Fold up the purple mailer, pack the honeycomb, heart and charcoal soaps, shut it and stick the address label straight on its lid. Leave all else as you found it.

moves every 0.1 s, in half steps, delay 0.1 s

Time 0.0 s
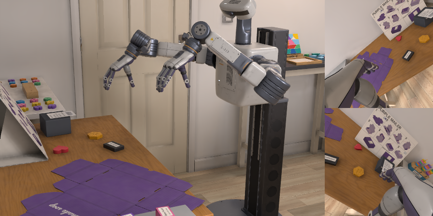C517 R450619736500600500408500461096t515488623i521606624m504606625r487607622l472604602e479591827 L508601661500600500592500539096t515512623i521394624m504394625r487393622l472396602e593595635

hold
B505500500
B517500500
B534500499
B548500499
B556500499
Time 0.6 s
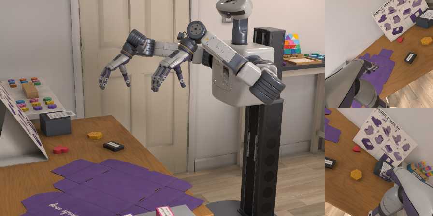C517 R443618733499600500408499461096t515488623i521606624m504606625r487607622l472604602e473591824 L500600658499600500592501539096t515512623i521394624m504394625r487393622l472396602e587595633

B556500499
B549500499
B536500500
B520500500
B505500504
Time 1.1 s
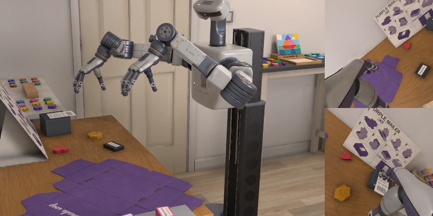C517 R419620723500600500408501462096t515488623i521606624m504606625r487607622l472604602e449591815 L475601648500600500592500539096t515512623i521394624m504394625r487393622l472396602e562595622

B498500514
B498500529
B500500544
B500500557
B500500566
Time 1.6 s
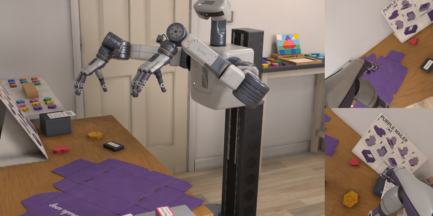C517 R424619710500600500412500453096t515488623i521606624m504606625r487607622l472604602e445591805 L488601640500600500588500547096t515512623i521394624m504394625r487393622l472396602e572595622

B500500572
B501499576
B501499576
B501500574
B500501568
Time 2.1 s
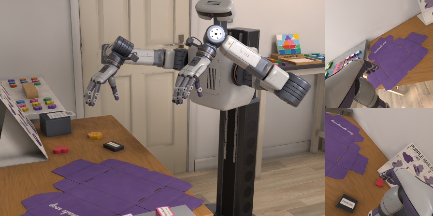C517 R443619673500600500427500432096t515488623i521606624m504606625r487607622l472604602e438591772 L523601623500600500573500568096t515512623i521394624m504394625r487393622l472396602e608595627

B500500560
B499500548
B500500534
B500500519
hold
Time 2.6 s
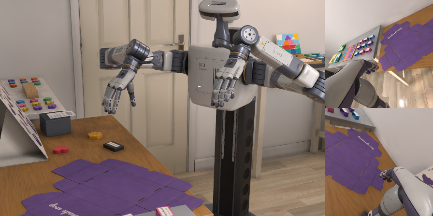C517 R462619652500600500440500420096t515488623i521606624m504606625r487607622l472604602e440591745 L549601616500600500559500580096t515512623i521394624m504394625r487393622l472396602e635595637

hold
hold
hold
hold
hold
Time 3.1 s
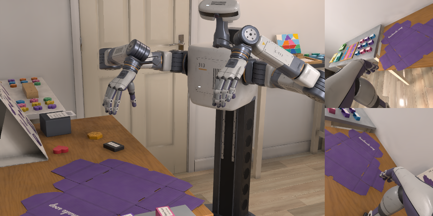C517 R462619652500600500441500420096t515488623i521606624m504606625r487607622l472604602e440591744 L550601616500600500559500581096t515512623i521394624m504394625r487393622l472396602e636595638

L498504501500502500500
L494512509501506497500e493510497
L490526518503512493500e484522493
L486540527505520490500e479536489
Re500500500 L483552534507526489500e476552491
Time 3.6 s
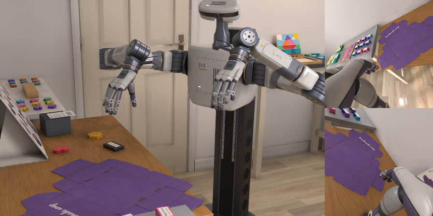C517 R462619652500600500441500419096t515488623i521606624m504606625r487607622l472604602e440591744 L548604619503600501563498577096t515512623i521394624m504394625r487393622l472396602e635597637

L484560538507530489500e472562493
L487564541508532490500e477570497
L493564542508530490500e475572501
L498560539509528492500e480572505
L499552533509524495500e484564508
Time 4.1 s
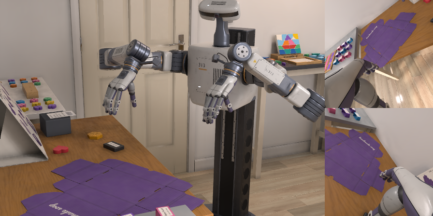C517 R462619652500600500441500419096t515488623i521606624m504606625r487607622l472604602e440591744 L546619628512599506580487559096t515512623i521394624m504394625r487393622l472396602e629612636

L501540525508518498500e492550510
L503526520505512497500e493536507
L504512510
hold
hold
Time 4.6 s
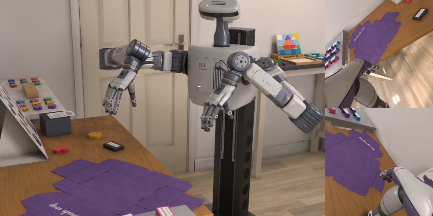C517 R462619652500600500441500419096t515488623i521606624m504606625r487607622l472604602e440591744 L546626633516598508586482548096t515512623i521394624m504394625r487393622l472396602e626623638

hold
R502500499499500498500
R507504500499500494500
R516508499497500488500
R524510497496500482500e495508508
R533512496495500473500e495508508
R541512498492500465500e492508514
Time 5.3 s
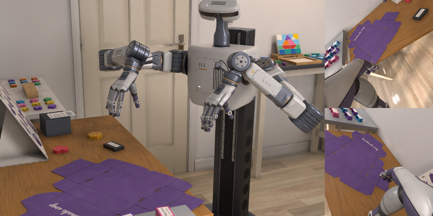C517 R466621651509600498441504419096t515488623i521606624m504606625r487607622l472604602e439592745 L546626633516598508586482548096t515512623i521394624m504394625r487393622l472396602e626623638

R551512499493502458500e492512514
R558508499493504450500e492514514
R566502500492506441500e492518514
R572494503492508434500e489522521
R573484504494512426500e489524523
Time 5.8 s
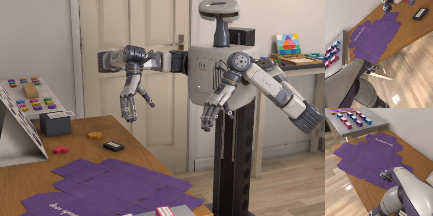C517 R481622651548587491444523420096t515488623i521606624m504606625r487607622l472604602e437595748 L546626633516598508586482548096t515512623i521394624m504394625r487393622l472396602e626623638

R574470506497514419500e490524522
R568460508500518413500e487528529 L500502500
R561444507504520406500e489528528
R546430507507524400500e487530536
R529420506512528394500e489528535
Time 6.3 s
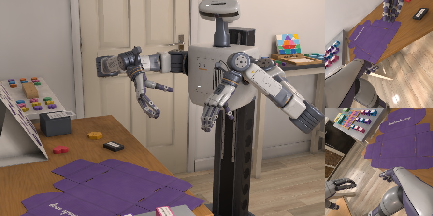C517 R500610652592535480462558428096t515488623i521606624m504606625r487607622l472604602e435601754 L546626633516598508586482548096t515512623i521394624m504394625r487393622l472396602e626623638

R507412503516530389500e490530537
R484410501522532383500e491530539
R458414497526532378500e492532540
R433424494531532375500e493530542
R410440492535532373500e494530544
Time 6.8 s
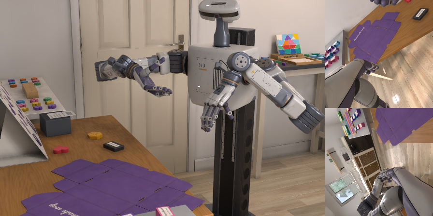C517 R497586651575453454517581444096t515488623i521606624m504606625r487607622l472604602e432608763 L546626633515598508586482548096t515512623i521394624m504394625r487393622l472396602e626623638

R389462491541534372500
R375490492543534371500
R364516497543534368500
R366546503544534370500
R371572511544536370500e499520545
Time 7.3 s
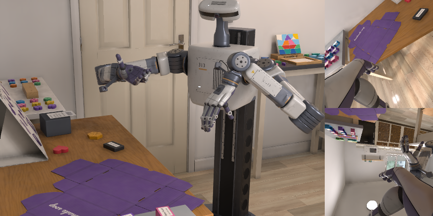C517 R464581648487439422577543454096t515488623i521606624m504606625r487607622l472604602e431614773 L546626633515598508586482548096t515512623i521394624m504394625r487393622l472396602e626623638

R383594520546538373500e502522541
R398610530546540373500e503522536
R421606539543542380500
R442594547540544389500
R462572549535544401500
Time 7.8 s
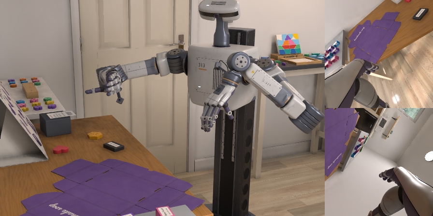C517 R437607655434518427570480431096t515488623i521606624m504606625r487607622l472604602e431618783 L546626633516598508586482548096t515512623i521394624m504394625r487393622l472396602e626623638

R481554549533540412500e500500500
R496540551531538420500e502506492
R509532553530536430500e501504490
R520528556531532436500e501502490
R527524559533530442500e499498491
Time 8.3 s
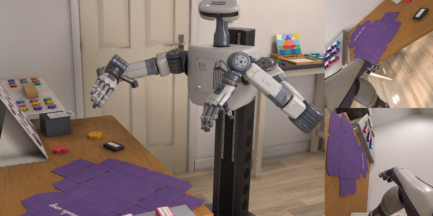C517 R435622669449577461523468408096t515488623i521606624m504606625r487607622l472604602e431619784 L546626633516598508586482548096t515512623i521394624m504394625r487393622l472396602e626623638

R530520561531526448500e501500490
R533516562530524453500e501500490
R534512559530522461500e499498491
R533508557530518465500e499496491
R531502554528516469500e499494494
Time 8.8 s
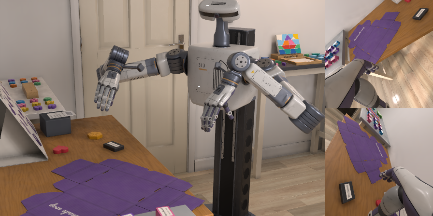C517 R444627685480598492493490401096t515488623i521606624m504606625r487607622l472604602e431619782 L546626633516598508586482548096t515512623i521394624m504394625r487393622l472396602e626623638

R529500550524514474500e500496493
R526498545522512479500e500500493
R520498540520508483500e500500493
R515498533516506488500e501500494
R511498526514504492500e499498498
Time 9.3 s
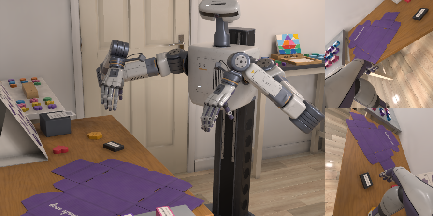C517 R451627697499599512483511402096t515488623i521606624m504606625r487607622l472604602e431619781 L546626633516598508586482548096t515512623i521394624m504394625r487393622l472396602e626623638

R510498517510504494500e500500496
R506500510e501504497
Re500500500
hold
hold
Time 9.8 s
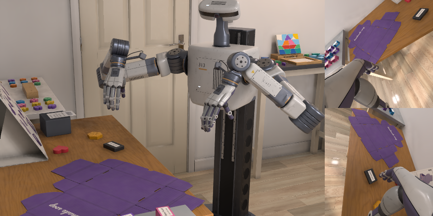C517 R453626700503598517482517403096t515488623i521606624m504606625r487607622l472604602e431619781 L546626633516598508586482548096t515512623i521394624m504394625r487393622l472396602e626623638

hold
hold
R496512474497514502500t500511501i500489501m500488500r500488500l500491505
R493526450490528504500
R492536434489538505500t500513501i500487500m500488500r500489500l501491504
R491536435487538506500t500505501i500499500m500499500r500495500
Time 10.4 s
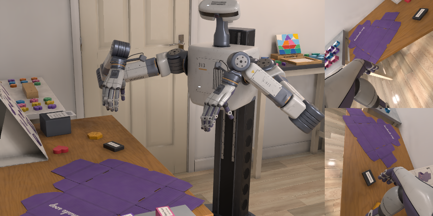C517 R452629696503599514473515405084t515497624i521596626m504597625r488597622l472597606e432620778 L546626633516598508586482548096t515512623i521394624m504394625r487393622l472396602e626623638

R491534435488540507500t500519501i500491501m500495500r500494500l500496502
R491534435488540507500t500504500i500497500m500499500
R492534434487538506500t501517499i500489500m500494500l500498501
R494534436489536505500t500494499i500501499m500497500
R495522458493524504500t500509499i500495500m500494500
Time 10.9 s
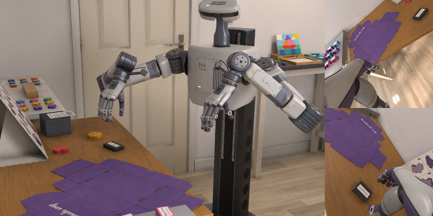C517 R450637679502600504443504418061t515512625i521586626m504591625r488589622l472591608e435625767 L546626633516598508586482548096t515512623i521394624m504394625r487393622l472396602e626623638

Rt499490500i500504500m500499500
Rt500493500m500501500
hold
R500500500
R500522500t500501500i500499500m500499500r500499500l500499500
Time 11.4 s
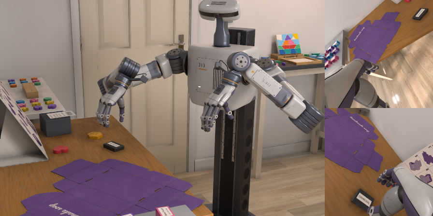C517 R450640674500600500435500424066t515507625i521588626m504588625r488589622l472591609e436627762 L546626633516598508586482548096t515512623i521394624m504394625r487393622l472396602e626623638

R498558501t500506500i500497500m500497500
R498588504t500501500i500499500m500499500
R498600504500498500500t500506500i500497500m500498500
R501586502t500497500i500501500m500501500
R501560502 L500500500
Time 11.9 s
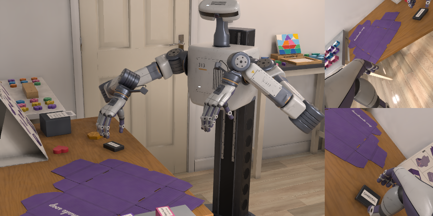C517 R449654674500600501435500424061t515510625i521586626m504586625r488588622l472590609e438633767 L546626633516598508586482548096t515512623i521394624m504394625r487393622l472396602e626623638

R500536500
R500528500
R500522500
hold
R500504500
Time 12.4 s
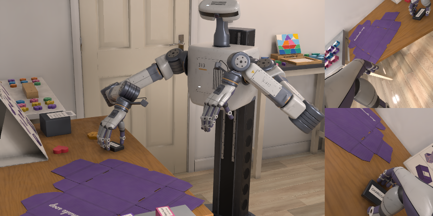C517 R450664675500600501435500424065t515507625i521587626m504587625r488588622l472590609e439638770 L546626633516598508586482548096t515512623i521394624m504394625r487393622l472396602e626623638

hold
Rt500509500i500489500m500488500r500488500l500486500
hold
Rt500509500i500489500m500488500r500488500l500490500
Rt500508500r500495500l500497500
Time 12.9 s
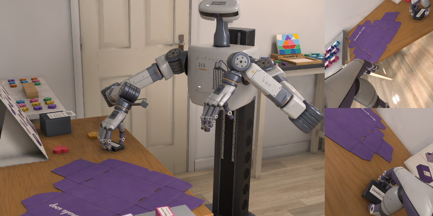C517 R450665675500600501435500424048t515514625i521577626m504577626r488577622l472577609e439638770 L546626633516598508586482548096t515512623i521394624m504394625r487393622l472396602e626623638

Rt500502499i500498499m500500499r500496500l500497500
Rt500508498i500496499m500500499
Rt501514498i500493499m500498499
Ri500494499
Rt500515498i500490499m500494499r500497499l500497500
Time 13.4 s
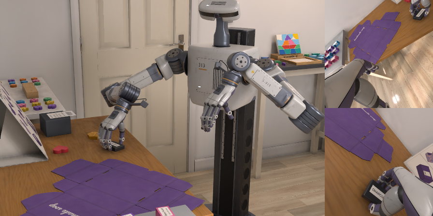C517 R450665675500600501435500424046t516515624i521576626m504576625r488574622l472573609e439638770 L546626633516598508586482548096t515512623i521394624m504394625r487393622l472396602e626623638

hold
hold
Rr500498500
hold
R500492500
R500456500
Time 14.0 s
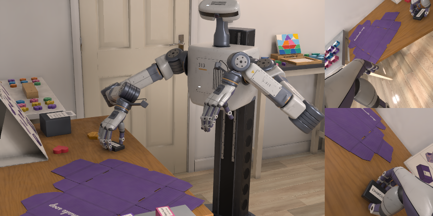C517 R450665675500600501435500424045t516514624i521575626m504574625r487573622l472570609e439638770 L546626633516598508586482548096t515512623i521394624m504394625r487393622l472396602e626623638

R498414501e485462483
R489392505e481450484
R472392512
R446416524500500500500
R420436535
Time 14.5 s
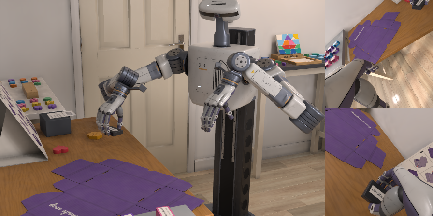C517 R447647675500600500435500424045t516514624i521575626m504574625r487573622l472570609e436630767 L546626633516598508586482548096t515512623i521394624m504394625r487393622l472396602e626623638

R404462542
R396478545
R396494545
R393502544
R396512545
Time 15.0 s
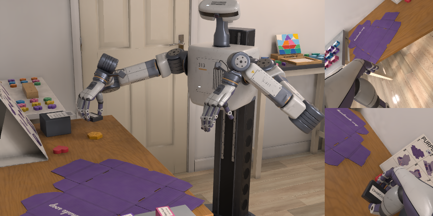C517 R425637685500600500435500424045t516514624i521575626m504574625r487573622l472570609e433624779 L546626633515598508586482548096t515512623i521394624m504394625r487393622l472396602e626623638

R400524543e498490550
R413548537t499515498m500496499r500497499
R432572530
R461596517
R484602508
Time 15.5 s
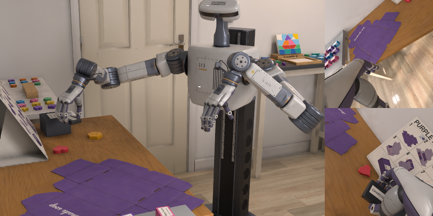C517 R403646694500600500435500424045t515514624i521575626m504574625r487573622l472570609e433623791 L546626633515598508586482548096t515512623i521394624m504394625r487393622l472396602e626623638

R498580501
R500550500
R502526499
R503524501t499511499i500493499m500497500r501499500
R502514499t500504500i500498500m500499500r500499500
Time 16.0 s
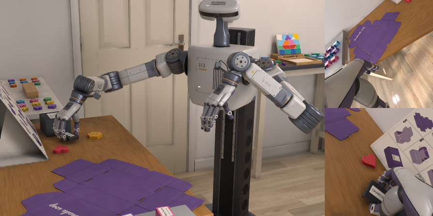C517 R400663695500600500435500424045t515514624i521575626m504574625r487573622l472570609e435628794 L546626633516598508586482548096t515512623i521394624m504394625r487393622l472396602e626623638

Rt500499500i500501500m500501500r500501500l500501500
R500500500t500497500i500503500m500503500r500503500l500504500
Rt500496500i500505500m500505500r500505500l500506500
Rt500492500i500510500m500510500r500511500l501514500
Rt500496500i500508500m500508500
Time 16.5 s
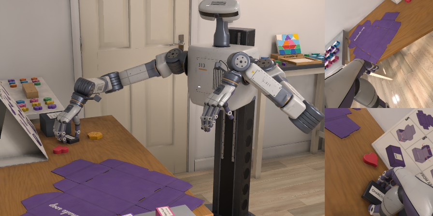C517 R401665695500600500435500424052t515511625i521578626m504578626r488576622l472574609e435629794 L546626633516598508586482548096t515512623i521394624m504394625r487393622l472396602e626623638

Rt500499500
Rt500502500i500500499l500502500
Rl499502500
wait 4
R500494500
R500462500
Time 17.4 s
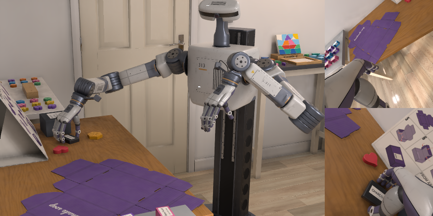C517 R401665695500600500435500424062t515508625i521585625m504585626r487586622l472587609e435629794 L546626633516598508586482548096t515512623i521394624m504394625r487393622l472396602e626623638

R500424500
R500400500
R500396500
R500398500e487462480
R499406498
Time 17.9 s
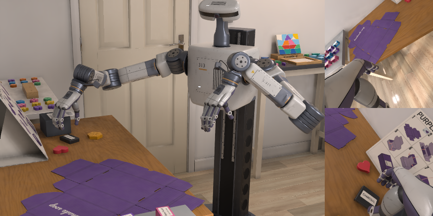C517 R401648695500600500435500424062t515508625i521585625m504585626r487586622l472587609e433624792 L546626633516598508586482548096t515512623i521394624m504394625r487393622l472396602e626623638

R500438500
R500474500
R500498500
hold
hold
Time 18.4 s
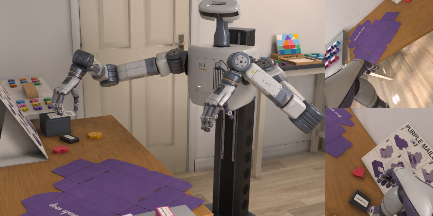C517 R401635695500600500435500424062t515508625i521585625m504585626r487586622l472587609e432619789 L546626633516598508586482548096t515512623i521394624m504394625r487393622l472396602e626623638

Lt505497501i500497499m500499500
Lt534476502i501487494m500492499r500497499
Lt556446489i503478488m500478495r499488496l498496497
Lt551421468i505469477m500466486r497476488l494493495
Lt513414454i504476480m500469484r496473484l491487489
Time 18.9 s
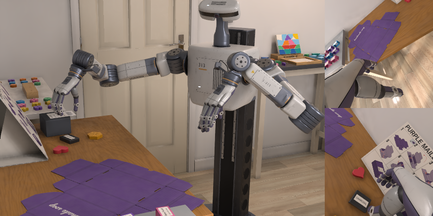C517 R401635695500600500435500424062t515508625i521585625m504585626r487586622l472587609e432619789 L546626633516598508586482548083t564475619i523377616m504377622r487384619l471395602e626623638

Lt484437462r497482487l491485486
Lm500490491r498490492l494489489
Lt486489494m501493493r499492492
Lt494496499i501496496l498496496
Rt505502500i500504500 Lt497498499l498495494
